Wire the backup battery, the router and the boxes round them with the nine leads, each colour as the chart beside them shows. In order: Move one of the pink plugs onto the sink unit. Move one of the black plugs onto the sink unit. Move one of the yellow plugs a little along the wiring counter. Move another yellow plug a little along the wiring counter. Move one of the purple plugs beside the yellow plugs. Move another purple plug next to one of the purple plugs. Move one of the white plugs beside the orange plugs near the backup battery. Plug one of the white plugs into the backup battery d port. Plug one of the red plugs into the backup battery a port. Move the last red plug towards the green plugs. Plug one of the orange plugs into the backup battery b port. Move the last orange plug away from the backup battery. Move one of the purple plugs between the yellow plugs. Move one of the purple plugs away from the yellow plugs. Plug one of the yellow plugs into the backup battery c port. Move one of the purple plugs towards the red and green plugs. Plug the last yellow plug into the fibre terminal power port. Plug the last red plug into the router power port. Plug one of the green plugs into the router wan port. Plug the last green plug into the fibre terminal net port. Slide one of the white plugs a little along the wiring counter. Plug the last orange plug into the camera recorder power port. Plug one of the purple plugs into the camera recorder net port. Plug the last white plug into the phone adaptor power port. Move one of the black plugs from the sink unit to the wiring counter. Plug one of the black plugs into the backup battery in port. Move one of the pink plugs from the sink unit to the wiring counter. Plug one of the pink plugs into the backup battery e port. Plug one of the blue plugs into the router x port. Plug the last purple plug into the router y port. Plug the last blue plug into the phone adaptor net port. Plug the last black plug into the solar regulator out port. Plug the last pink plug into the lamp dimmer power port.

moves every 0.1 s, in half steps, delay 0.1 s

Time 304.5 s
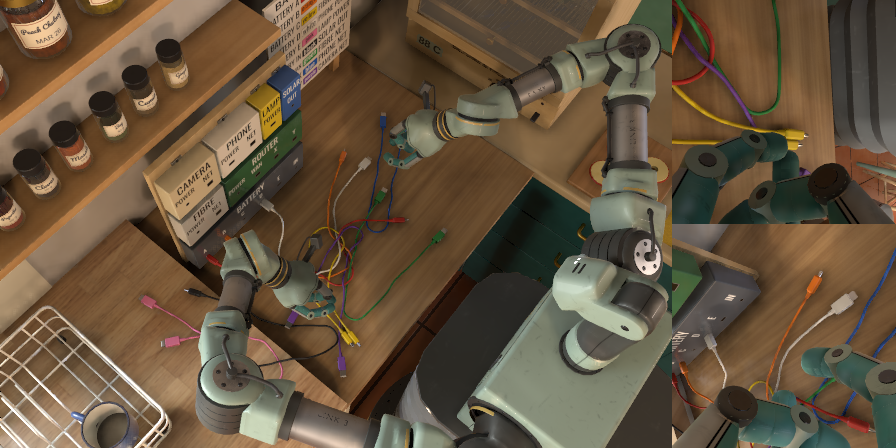C564 R534788438438576519573564478032t500528602i519511646m481511647e636725444 L503813359563577487575436484012t500472600i507498645m494498645e467742300

R506488492500490500500 L499504462500552500500t500500501
L499508462500552500500
L500510463500552500500t500499502
L500514466500552500500
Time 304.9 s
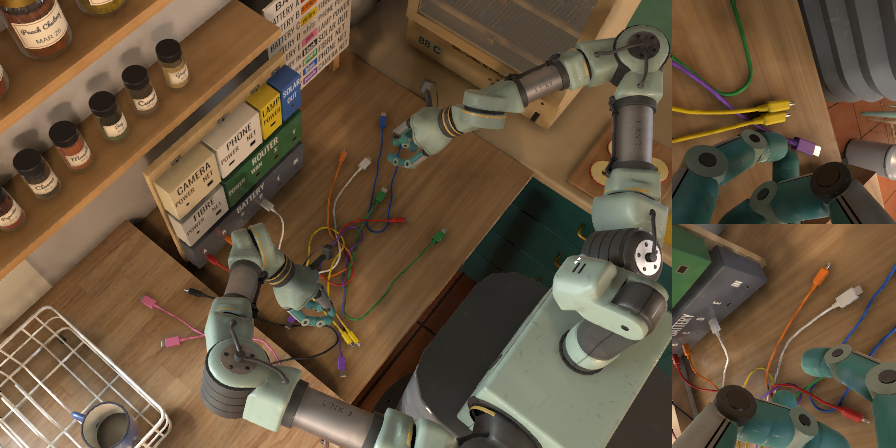C564 R534787437438576516574564481032t500528603i519511646m481511647e638725443 L502814352557577470567436464012t500472601i507498645m494498645e469740305

L501518467500552500500
L501522470500552500500t500501498e523492549
L504526473500552500500e524496550
L503524479500544500500e519508541
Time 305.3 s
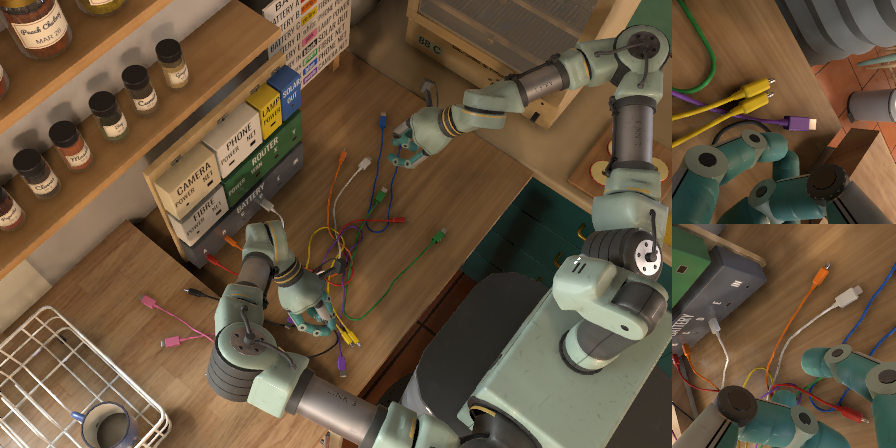C564 R534787437438576516574564481032t500528602i519511646m481511647e638725443 L502818348546577455554436446012t500472600i507498645m494498645e472739312

L501520483500534500500e502550512
L498512488501520502500e493558495
hold
Lt500499501
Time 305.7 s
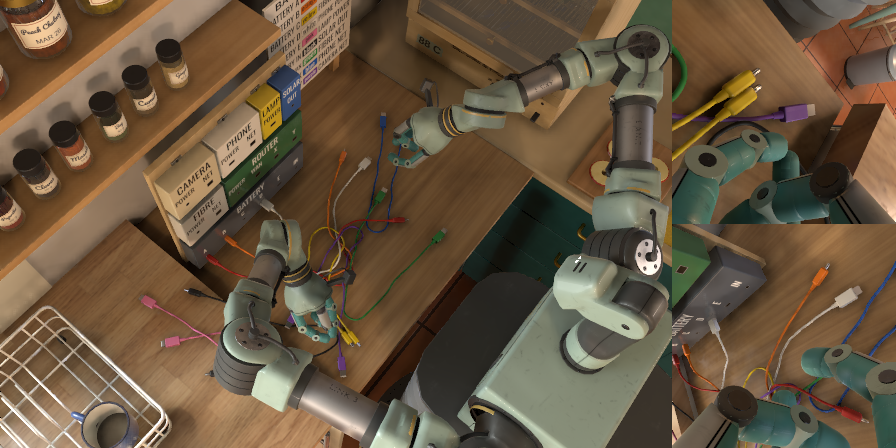C564 R534787437438576516574564481032t500528603i519511646m481511647e638725443 L502821346538577449546436438011t500473600i507498645m494498645e471745312

Lt500499502
Lt500499502
hold
Lt500501499
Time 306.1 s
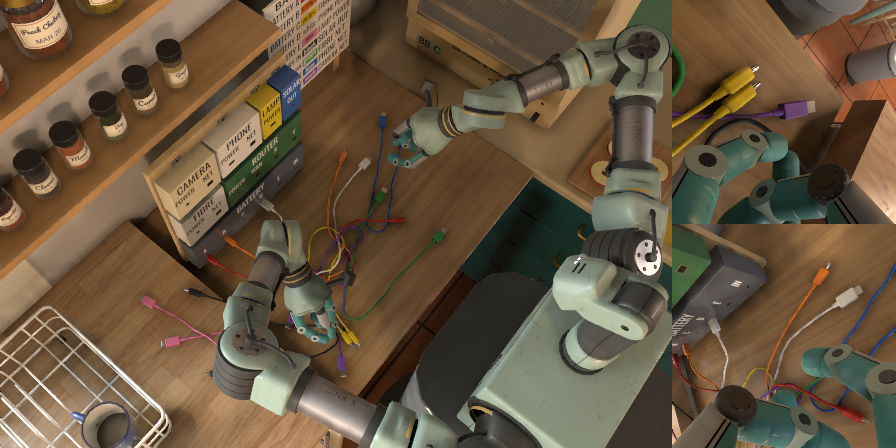C564 R534787437438576516574564481032t500528602i519511646m481511647e638725443 L502821346538577449546436438012t500472602i507498645m494498645e471746312

R499498496 Lt500501498
R498498494 L503498495500500500500
R498498491
L505498496
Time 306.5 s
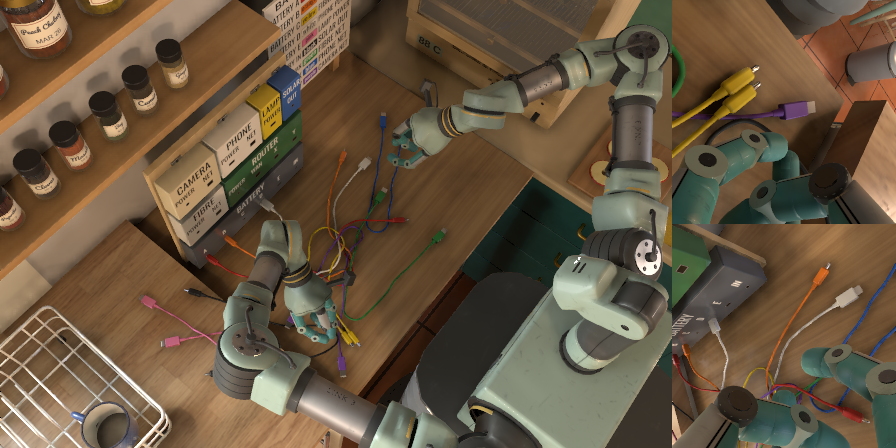C564 R534787437438576516574564481032t500528602i519511646m481511647e638725443 L502821346538577449546436438011t500473600i507498645m494498645e471746312

hold
Lt500499501
L502498496t500499502
hold
R500496497 Li507495500m494495500
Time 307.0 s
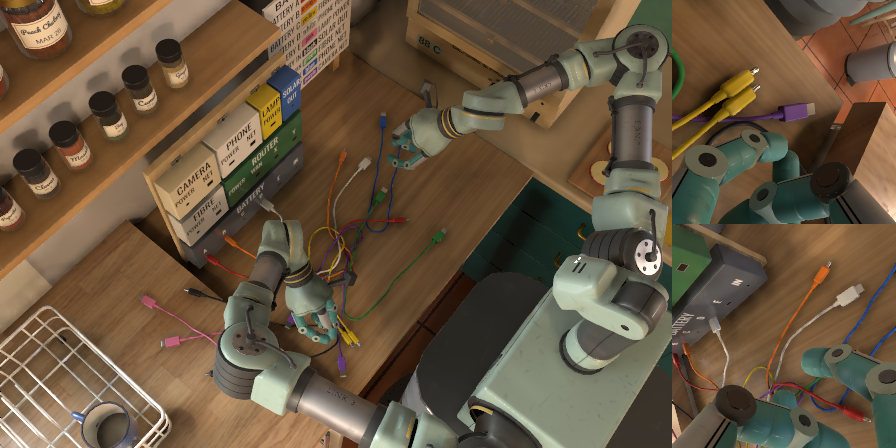C564 R534787437438576516574564481032t500528603i519511646m481511647e638725443 L502821346538577448546436438012t500472601i507498645m494498645e471746312

Lt500501498
Li507494501m493495501
Li508495502m491495502
hold
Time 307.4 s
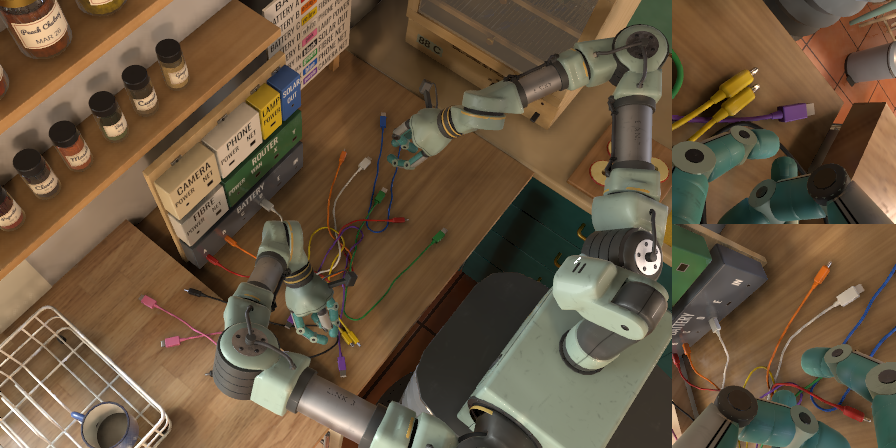C564 R534787437438576516574564481032t500528602i519511646m481511647e638725443 L502821345538577448546436438022t500472600i513493645m488493645e471746312

Lm495497501
Lt500500501
hold
Lt500499502
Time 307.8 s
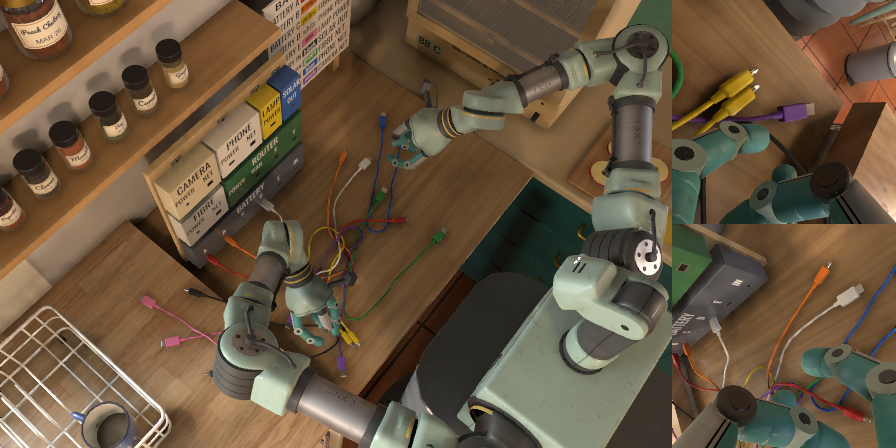C564 R534787437438576516574564481032t500528602i519511646m481511647e638725443 L502821345538577448546436438030t500472602i518490647m482490647e471746312

Lt500499502
hold
hold
hold
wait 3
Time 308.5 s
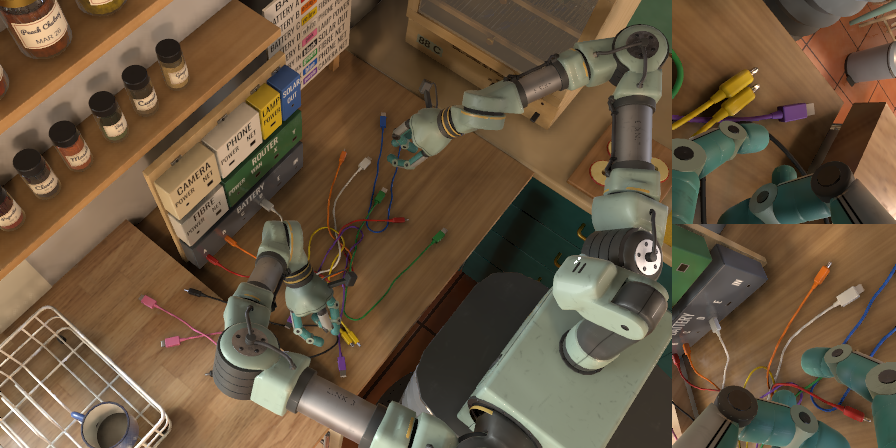C564 R534787437438576516574564481032t500528603i519511646m481511647e638725443 L502821345538577449546436438031t500472602i518490647m482490647e471746312

L505502491504502502500
L513506481508502506500
L523514468517504511500
L530520454524504516500
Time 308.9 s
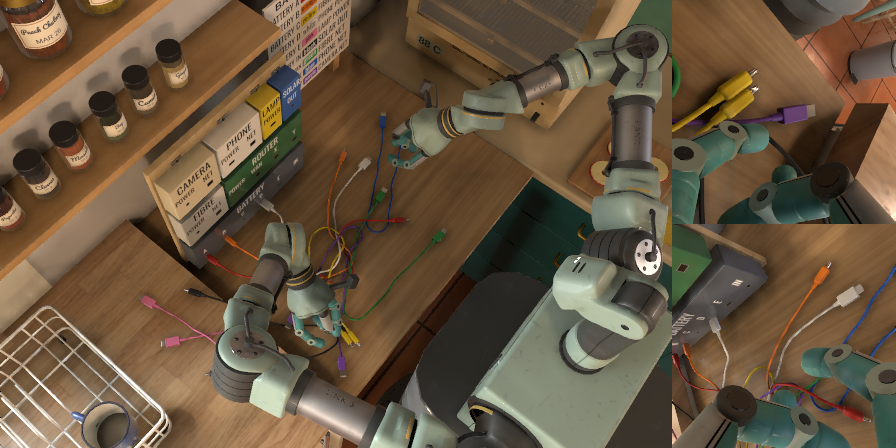C564 R534787437438576516574564481032t500528602i519511646m481511647e638725443 L504822344535580451547440435031t500471602i518490647m482490647e470746309

L536524449528504518500
L534526450528504518500
L526528463522502513500
L516528476
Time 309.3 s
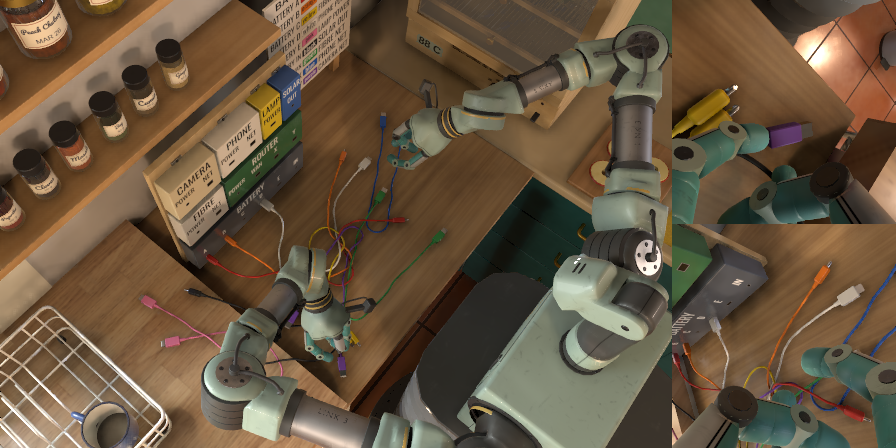C564 R534787436437576516574564481032t500528602i519511646m481511647e638725443 L509826337526589463550455426031t500472602i518490647m482490647e466748299

L508524488505500503500
L505518493
hold
Li501498500
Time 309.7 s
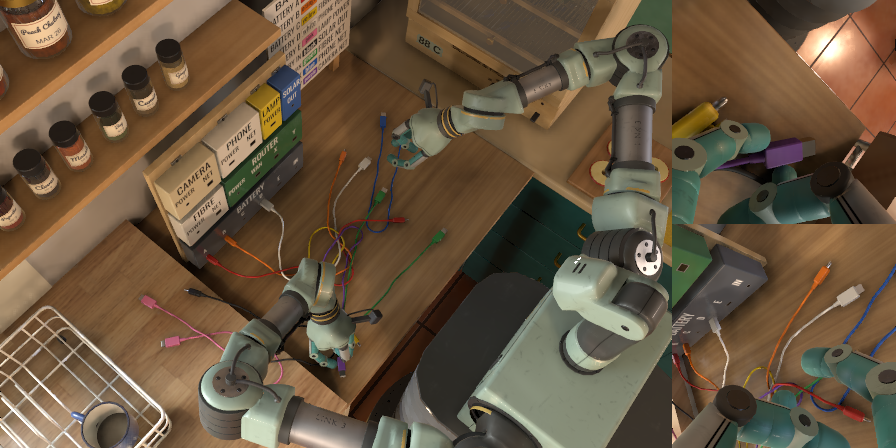C564 R534787437438576516574564481032t500528602i519511646m481511647e638725443 L510830336524590465551457425030t500471602i518492646m482490647e466750298

Li501496500m500499500
Li502493501m500498500
Li502492501m500497500
Li503490502m500496501
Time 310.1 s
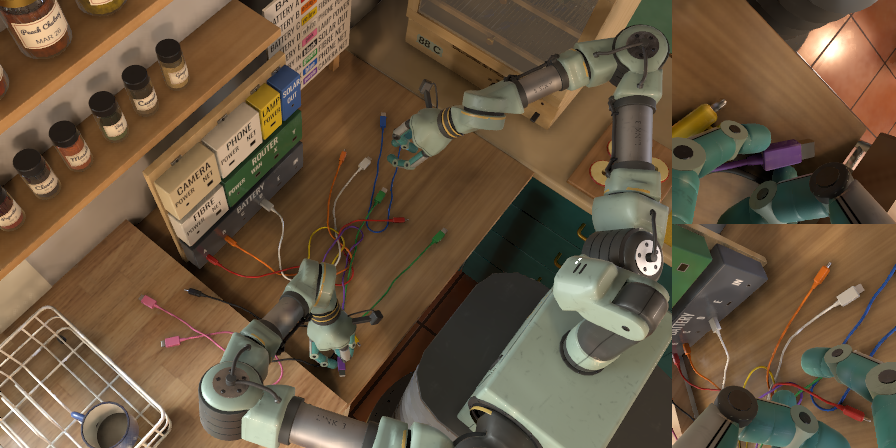C564 R534787436438576516574564481032t500528602i519511646m481511647e637725444 L510830335524590465551457425030t500471602i517491646m482490646e466750298

Li504490503
L499504498i504490503m499496502
Li489504498m511506498
Li487506496m512507496
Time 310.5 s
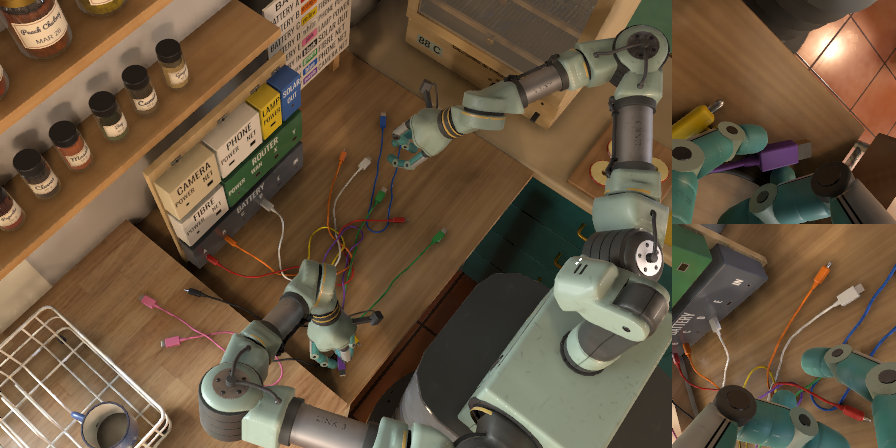C564 R534787436437576516574564481032t500528603i519511646m481511647e637725444 L510829335524590465551457425030t500471602i518489647m483489647e466750298

Lm511506496
Li491501497m507502498
Lm507499498
Lm506499499
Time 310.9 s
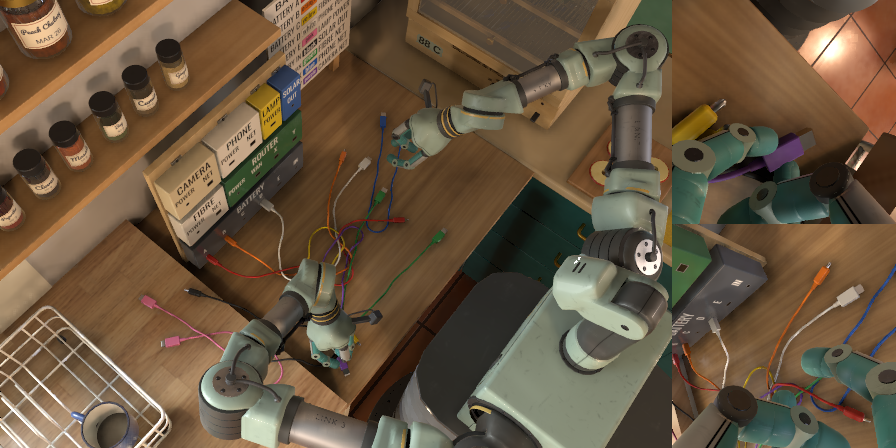C564 R534787437438577516574564481032t500528602i519511646m481511647e638725443 L510830336524590465551457425023t500471602i513494646m486494646e466750298

Li491500497
hold
hold
hold
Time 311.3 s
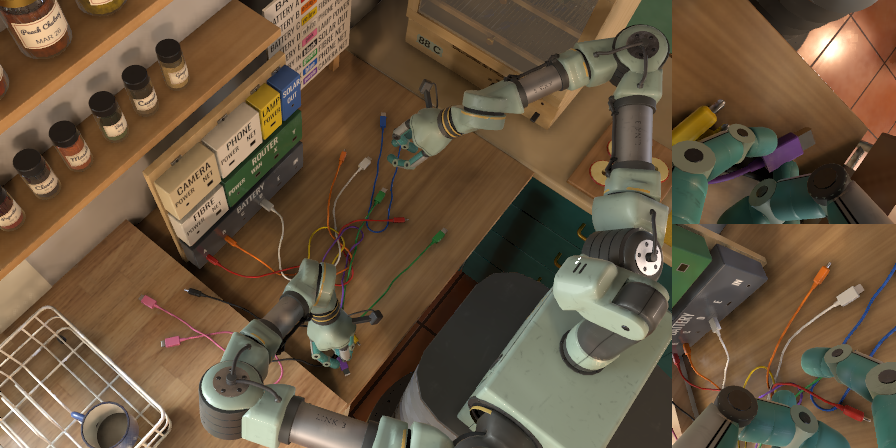C564 R534787437437576516574564481032t500528603i519511646m481511647e638725443 L510830336524590465551457425023t500472602i513494646m486494646e466750298

L502492496
L503484495
L506468495500496500500
L511456501500492500500
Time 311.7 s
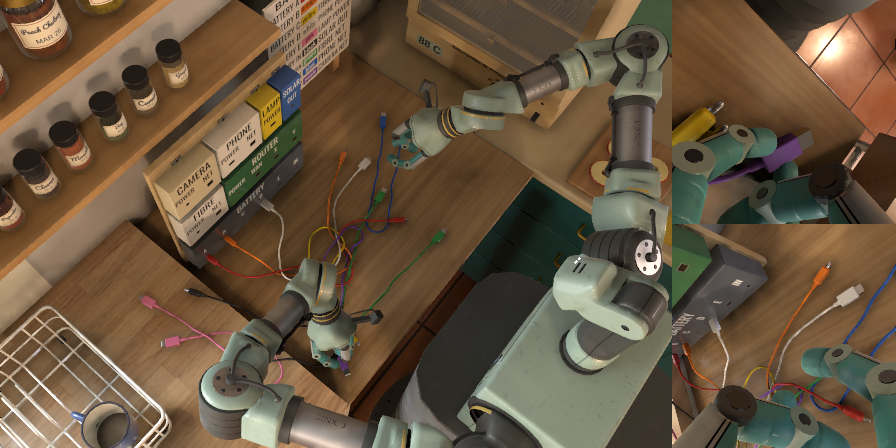C564 R534787437438577516574564481032t500528602i519511646m481511647e638725443 L510828335524590465551457426024t500471602i513493646m485493647e466749298

L523450512500480500500
L537452526500470500500
L548460541500460500500
L555470550500454500500
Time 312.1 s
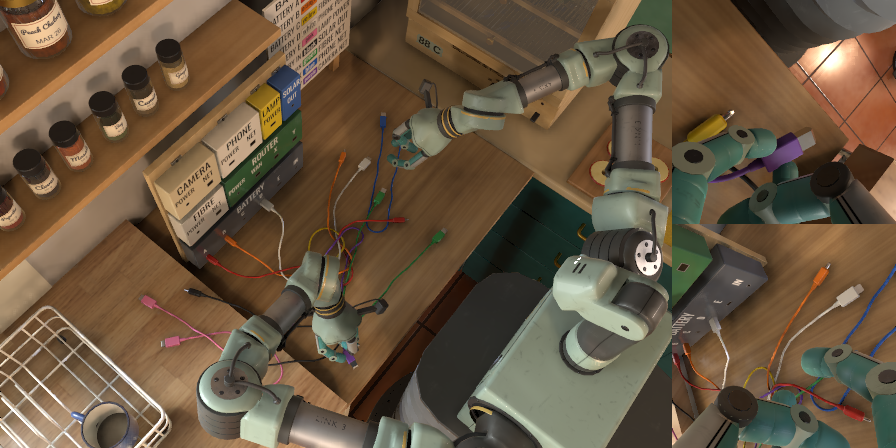C564 R534787436438576516574564481032t500528602i519511646m481511647e638725443 L515821339529590468561457433024t500471602i512492646m485493647e466747299

L557478559500450500500
L558484563500448500500
L558488563500446500500
L557494565502446499500
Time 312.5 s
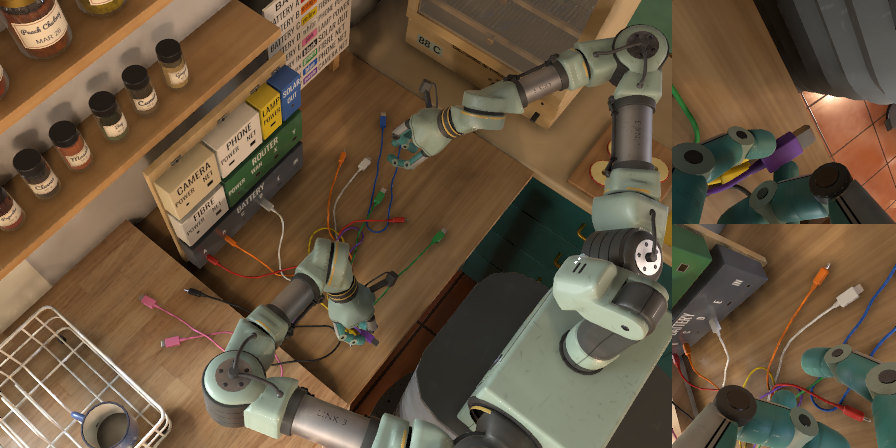C564 R534787437438576516574564481032t500528602i519511646m481511647e638725443 L524818349536590477577457453024t500471602i512492646m485493647e468751304

L557498565502446499500
L557502565503446500500e520544536
L558506563501446502500e521544537
L558510563500446500500e524548538
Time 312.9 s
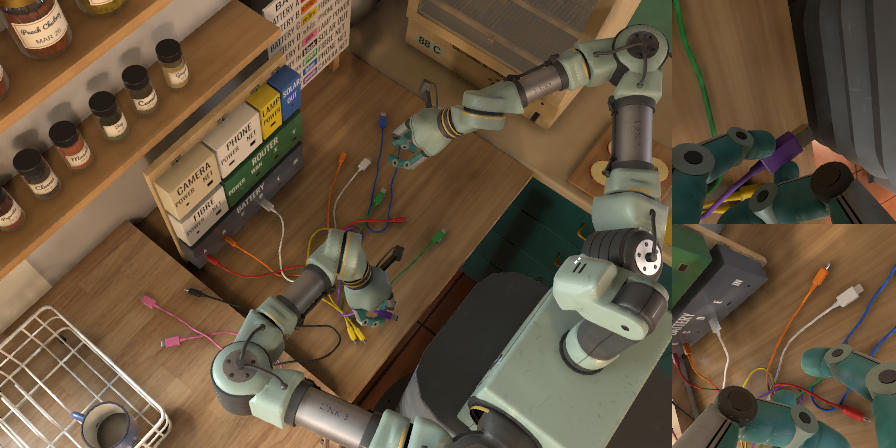C564 R534787437438576516574564481032t500528602i519511646m481511647e638725443 L533819361541590489588457477024t500471602i512491646m485493647e470757309

L560514562500448500500
L560518559502448499500
L560522556503448500500
L562526552503448500500
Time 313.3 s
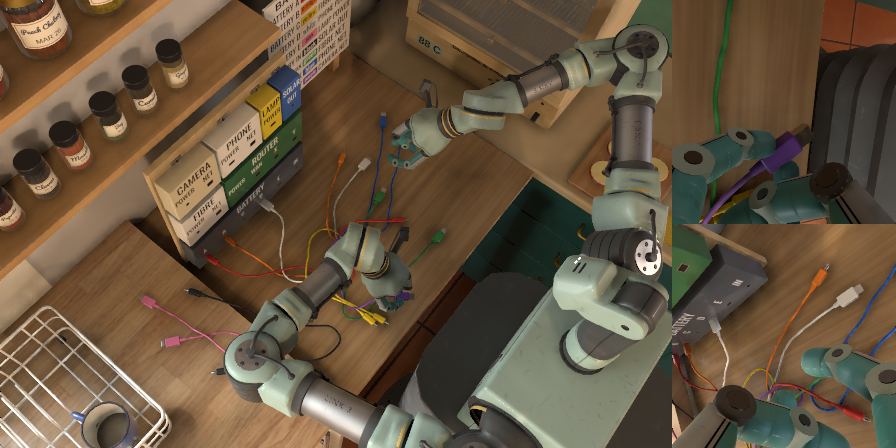C564 R534787437438576516574564481032t500528603i519511646m481511647e637725443 L543822371543590501590457504024t500471602i512491646m485493647e475764315

L558528548501450502500
L555528540500456500500
L543530529500466500500
L533528517502476499500
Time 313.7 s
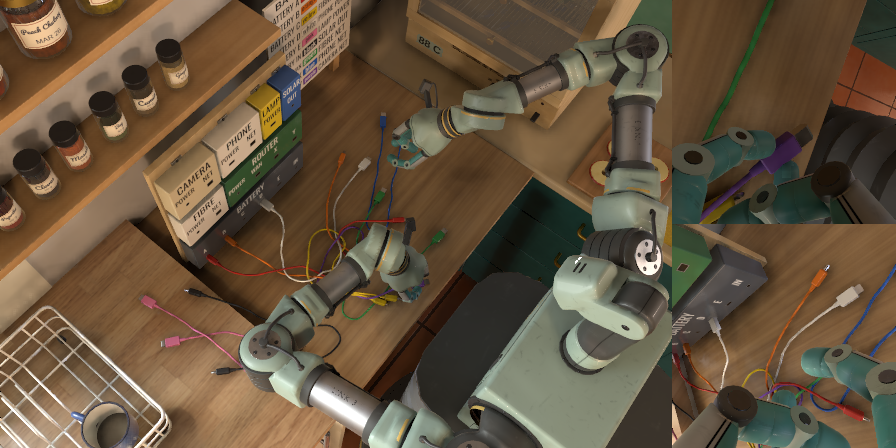C564 R534787437438576516574564481032t500528602i519511646m481511647e637725443 L551827379541590512587457526024t500471602i512491646m485493647e480771321

L521524509
L513516503
L506510500
L502504499
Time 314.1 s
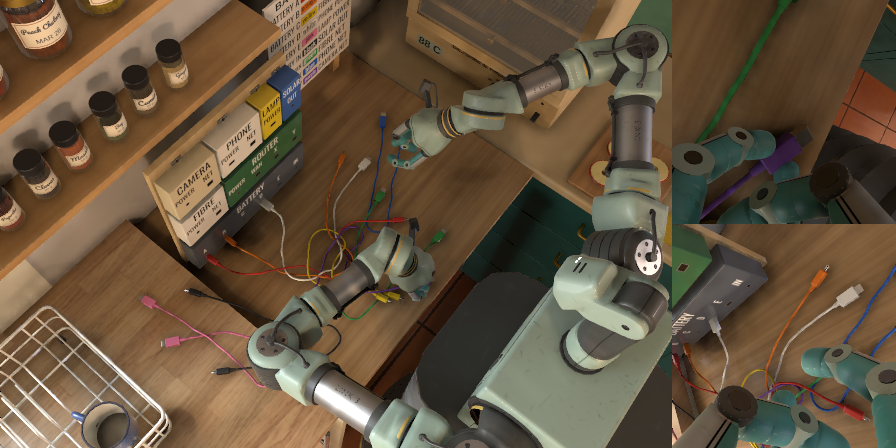C564 R534787436438576516574564481032t500528603i519511646m481511647e637725444 L554830381541590514585457531024t500471602i512492646m485494647e481774322

hold
hold
hold
hold
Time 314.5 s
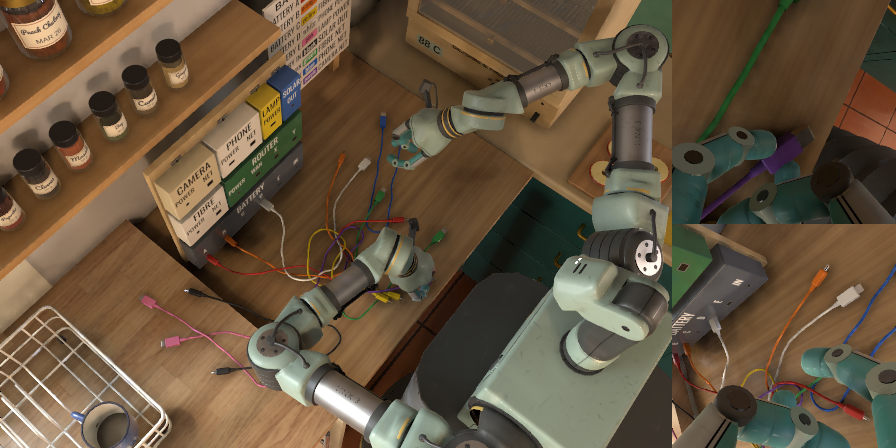C564 R534787437438576516574564481032t500528602i519511646m481511647e637725443 L554830381541590515585457531023t500472602i512492646m485494647e481774322

hold
hold
hold
Li507496499m492495500
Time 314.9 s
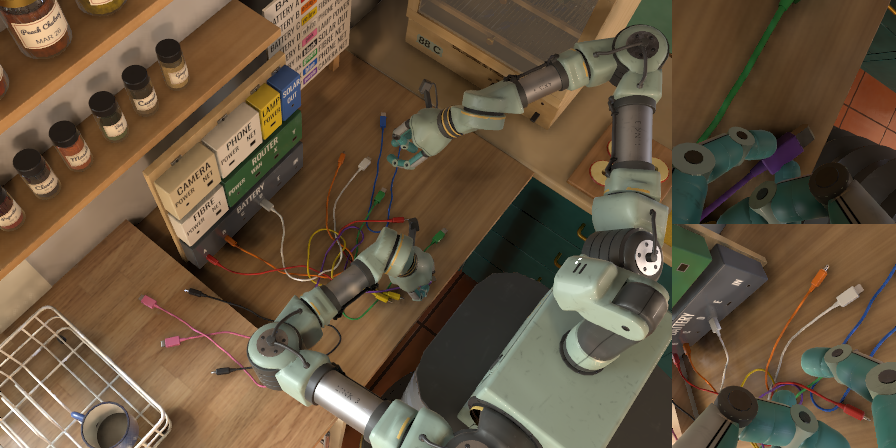C564 R534787437438576516574564481032t500528602i519511646m481511647e637725443 L554830381540590515585457531023t500471602i512492646m485494647e481774322

Lm492496499
Li507496499m493496499
Li508495499m490494500
Li510494500m491493502
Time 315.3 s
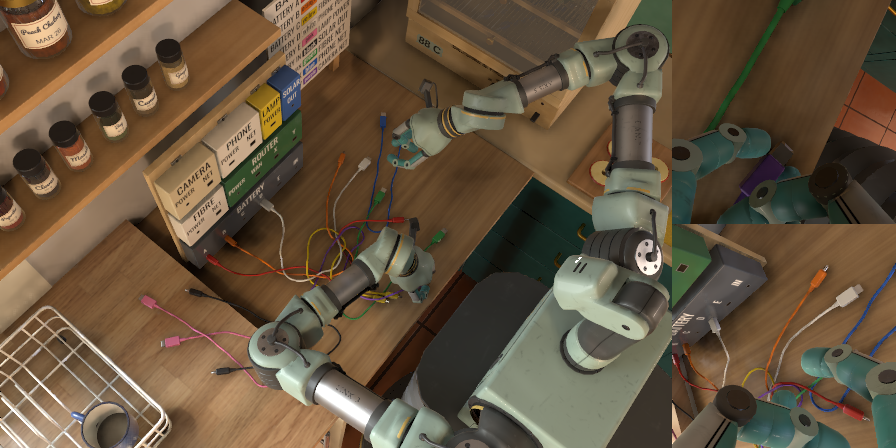C564 R534787437438576516574564481032t500528602i519511646m481511647e637725443 L554830381541590515585457531031t500472602i517489643m480492644e482774322

Li512492502m492494504
hold
hold
Li492504502m505502502
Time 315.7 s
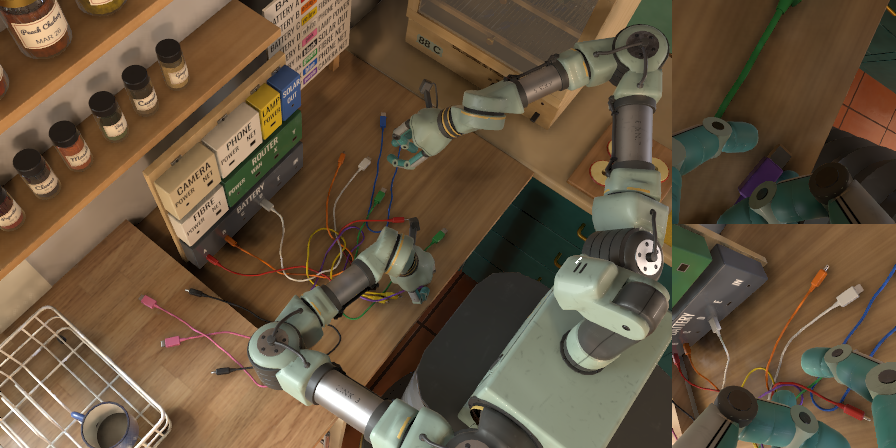C564 R534787437437576516574564481032t500528602i519511646m481511647e637725444 L554830381541590515585457530038t500471602i524485643m477490646e482774322

Li492503502m508503501
hold
Li491502501m509501501
Li494499502m505498501
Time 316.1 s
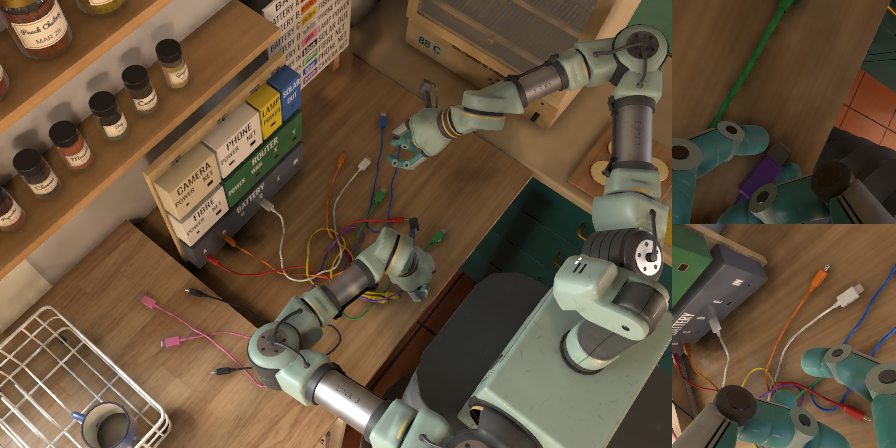C564 R534787437438576516574564481032t500528603i519511646m481511647e637725444 L554830381540590515585457531026t500471602i516490645m484495647e481774322

Li498496502m500495501
hold
Li507496500m493497500
Li508496499m491497499
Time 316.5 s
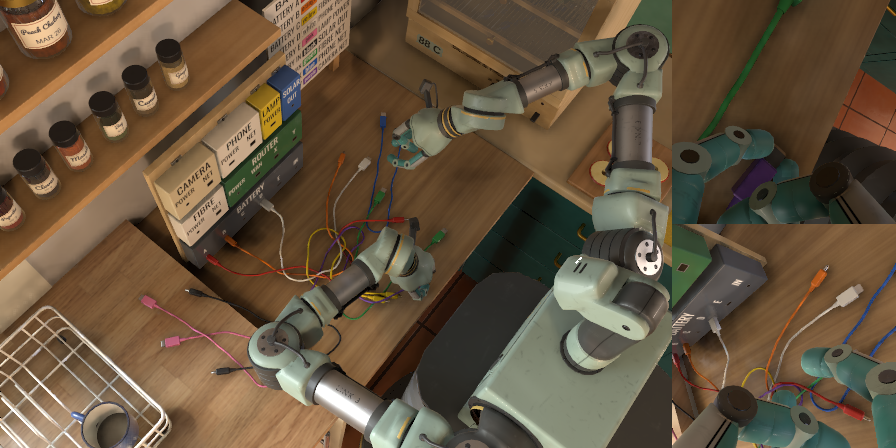C564 R534787437437576516574564481032t500528602i519511646m481511647e637725443 L554830381541590515585457530024t500471602i513491645m486493646e482774322

L499498496i508497498m491498498
L499486496i508496499m490497499
L496470495i511494501m490495501
L495450494i505496502m498498502
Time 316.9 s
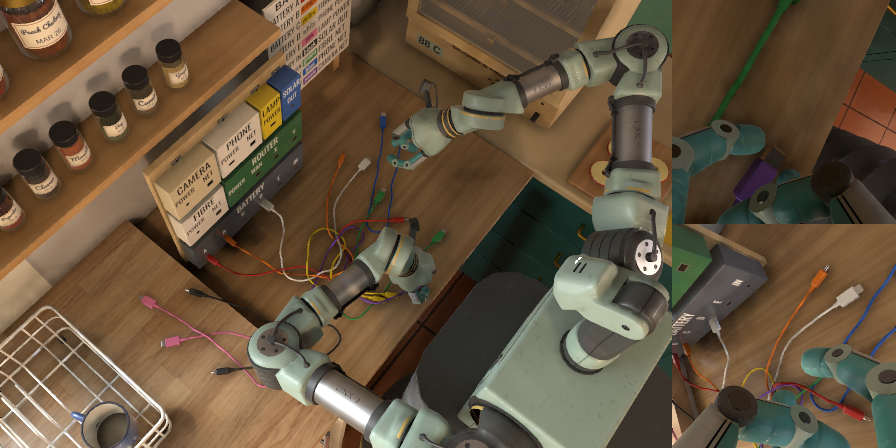C564 R534787437438576516574564481032t500528603i519511646m481511647e637725444 L554829381541590515585457531038t500472602i522487644m475491645e481773322

L481442493502504499500i499500503m504499502
L471448490500508497500i495503502m507500501
L474466491
Lm503499500
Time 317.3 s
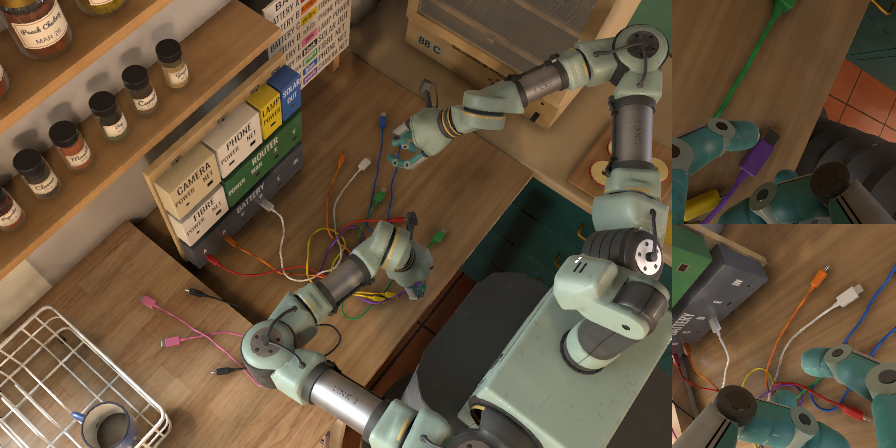C564 R534787437437576516574564481032t500528602i519511646m481511647e637725443 L550821380542590514585456528035t500471602i521487646m479489647e478768320

R500498497
Li499501500
hold
L488492495502504499500
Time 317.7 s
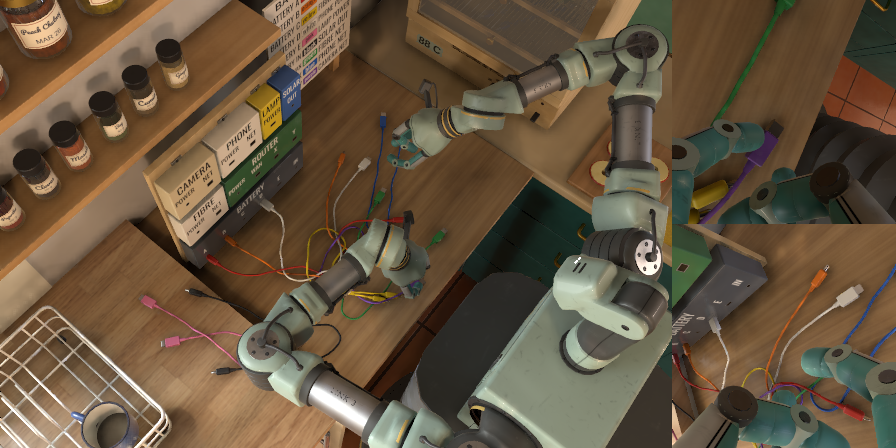C564 R534787437438576516574564481032t500528602i519511646m481511647e637725444 L550820380542590513585456528034t500472602i520488646m480488647e478767320

L467484489502510496500
R499496496 L433474483504518492500
L403464474503526487500
L381460470503532485500
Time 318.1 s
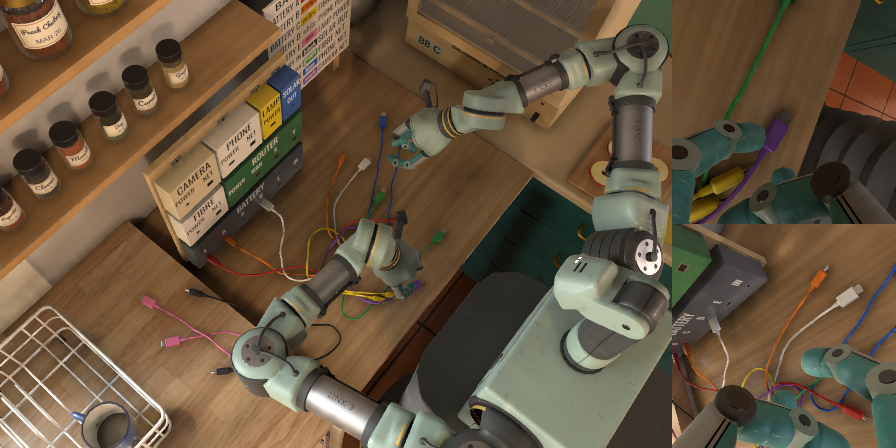C564 R534787437438576516574564481032t500528602i519511646m481511647e637725443 L542817378546588511586453520034t500471602i520488646m480488647e474765314

L371460467503534482500
L382466471503532485500
L404472476503526487500
L438480482501518492500
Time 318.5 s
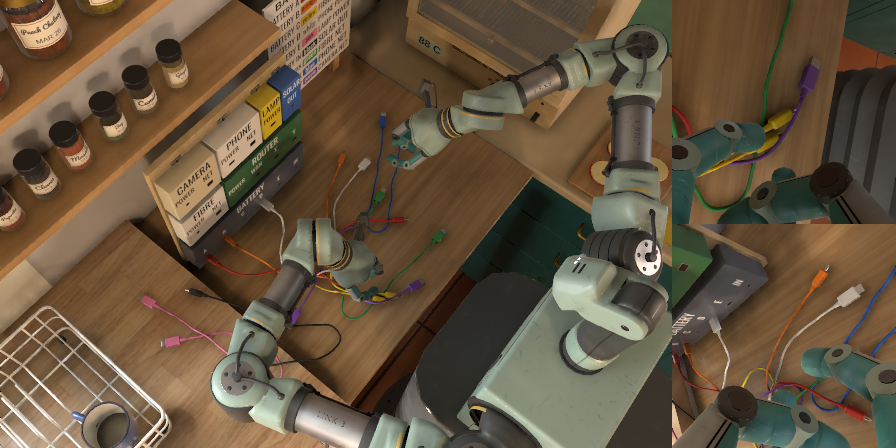C564 R534787437438576516574564481032t500528602i519511646m481511647e637725443 L523812373555584503584445505034t500471602i520488646m480488647e469760304

hold
hold
L497498497
hold
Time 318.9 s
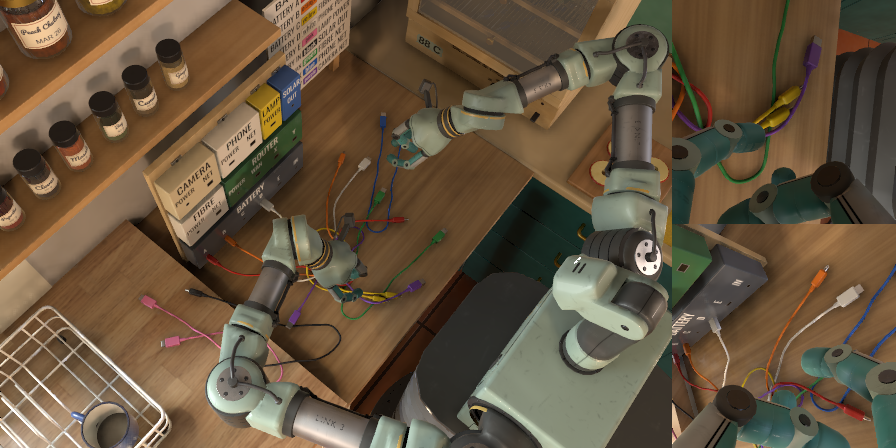C564 R534787437438576516574564481032t500528603i519511646m481511647e638725443 L519811372556583501583444501034t500471602i520488646m480488647e468758303

hold
hold
Le500478506
Le498452507
Le499434511
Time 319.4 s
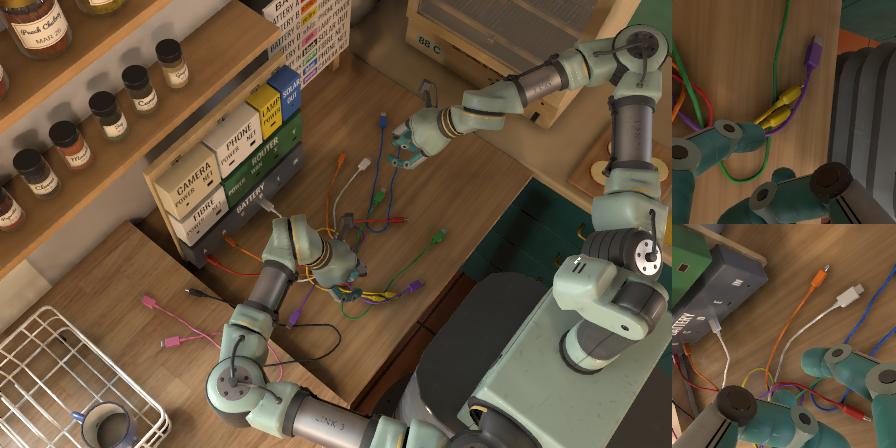C564 R534787437438576516574564481032t500528602i519511646m481511647e637725443 L519811372556583501583444501034t500471602i520488646m480488647e468756303

Re496498501 Le502430514
Le506430516
Le508432519
Le510438518
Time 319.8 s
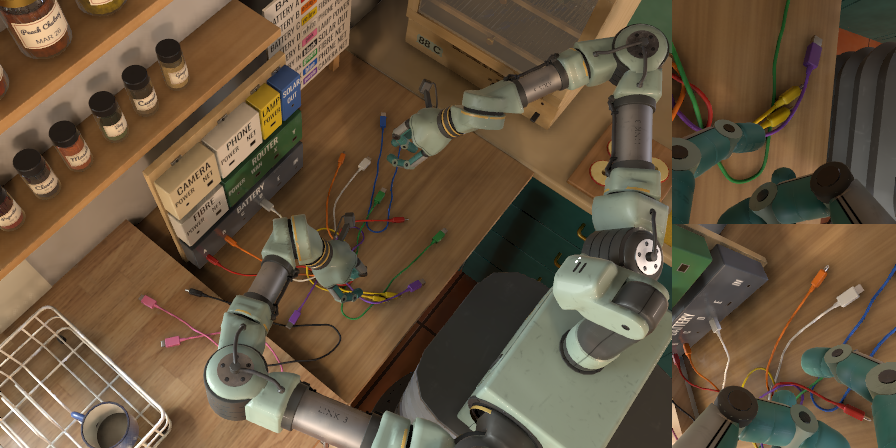C564 R534787437438576516574564481032t500528603i519511646m481511647e637725443 L519811372556583501583444501033t500472602i520488646m480488647e468744305

hold
hold
hold
hold
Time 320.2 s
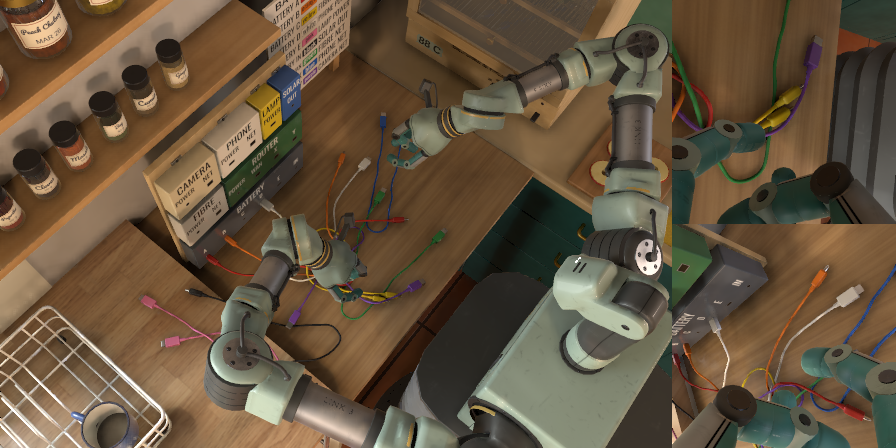C564 R534787437438576516574564481032t500528602i519511646m481511647e637725443 L519811372556583501583444501034t500471602i520488646m480488647e469739306

hold
hold
L506496495500496500500
L513496494500490500500
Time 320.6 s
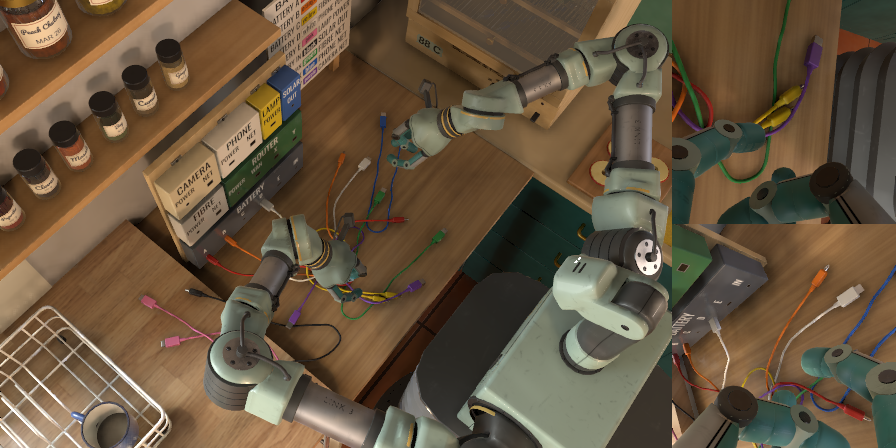C564 R534787437438577516574564481032t500528602i519511646m481511647e637725443 L519811372556583501583444502033t500472602i520488646m480488647e469739306

L526496491502478499500
L539496488502466496500
L551498486502458496500
L557500484502454493500
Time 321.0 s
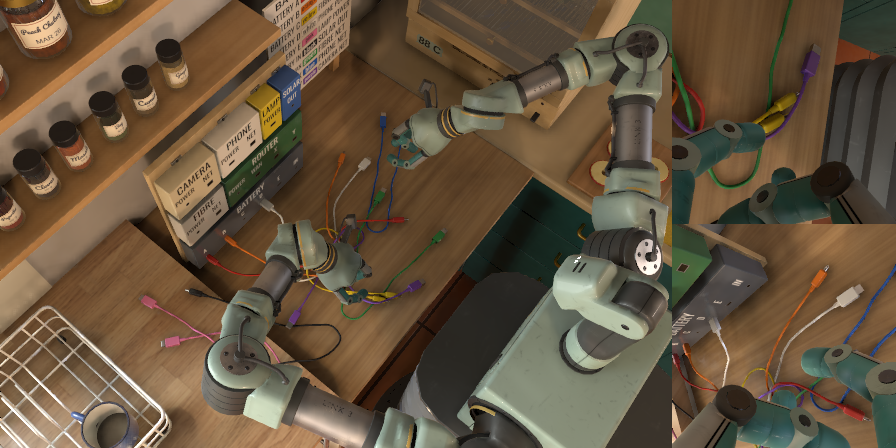C564 R534787437438576516574564481032t500528603i519511646m481511647e637725443 L523811371556582508581443511034t500471602i520488646m480488647e468739302

L557504484502452493500e494492477
L557512484502450493500e496488483
L554520486503450495500e502486499
L549528487503450495500e500498500
